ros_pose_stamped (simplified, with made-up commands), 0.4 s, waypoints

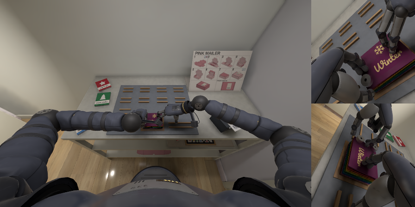R 431 -71 61, 3 15 -99, 17 97 16, 96, tips 16 -9 124, 24 103 125, 7 102 125, -10 40 66, -21 39 59. L 410 68 72, 0 0 -100, -100 7 0, 38, tips 15 -20 125, 24 -73 126, 6 -73 125, -10 -40 66, -22 -40 59. Base. Head 0 52. Camera 125 0 616, 61 0 -79, 0 -100 0
right_pose: {position: {x: 0.4309, y: -0.0715, z: 0.0609}, orientation: {x: 0.088, y: 0.993, z: 0.078, w: 0.009}}
right_gripper: {position: 0.0960}
right_thumb: {thumb_x: 0.0155, thumb_y: -0.0087, thumb_z: 0.1241}
right_index: {index_x: 0.0241, index_y: 0.1027, index_z: 0.1249}
right_middle: {middle_x: 0.0065, middle_y: 0.1024, middle_z: 0.1252}
right_ring: {ring_x: -0.0102, ring_y: 0.0400, ring_z: 0.0661}
right_little: {little_x: -0.0212, little_y: 0.0390, little_z: 0.0594}
left_pose: {position: {x: 0.4104, y: 0.0676, z: 0.0721}, orientation: {x: -0.683, y: 0.731, z: 0.000, w: 0.001}}
left_gripper: {position: 0.0380}
left_thumb: {thumb_x: 0.0153, thumb_y: -0.0204, thumb_z: 0.1247}
left_index: {index_x: 0.0237, index_y: -0.0733, index_z: 0.1258}
left_middle: {middle_x: 0.0062, middle_y: -0.0734, middle_z: 0.1255}
left_ring: {ring_x: -0.0098, ring_y: -0.0402, ring_z: 0.0660}
left_little: {little_x: -0.0217, little_y: -0.0396, little_z: 0.0594}
base: {forward: 0.0000, left: 0.0000, turn_left: 0.000}
head: {pan: -0.001, tilt: 0.909}

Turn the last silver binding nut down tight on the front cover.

right_pose: {position: {x: 0.4302, y: -0.0724, z: 0.0574}, orientation: {x: 0.088, y: 0.993, z: 0.072, w: 0.007}}
right_gripper: {position: 0.0954}
right_thumb: {thumb_x: 0.0156, thumb_y: -0.0088, thumb_z: 0.1241}
right_index: {index_x: 0.0238, index_y: 0.1027, index_z: 0.1247}
right_middle: {middle_x: 0.0067, middle_y: 0.0996, middle_z: 0.1261}
right_ring: {ring_x: -0.0102, ring_y: 0.0400, ring_z: 0.0662}
right_little: {little_x: -0.0209, little_y: 0.0390, little_z: 0.0594}
left_pose: {position: {x: 0.4110, y: 0.0672, z: 0.0683}, orientation: {x: -0.682, y: 0.732, z: 0.001, w: 0.001}}
left_gripper: {position: 0.0263}
left_thumb: {thumb_x: 0.0153, thumb_y: -0.0304, thumb_z: 0.1247}
left_index: {index_x: 0.0237, index_y: -0.0633, index_z: 0.1258}
left_middle: {middle_x: 0.0061, middle_y: -0.0651, middle_z: 0.1253}
left_ring: {ring_x: -0.0098, ring_y: -0.0411, ring_z: 0.0654}
left_little: {little_x: -0.0215, little_y: -0.0396, little_z: 0.0594}
head: {pan: -0.001, tilt: 0.907}
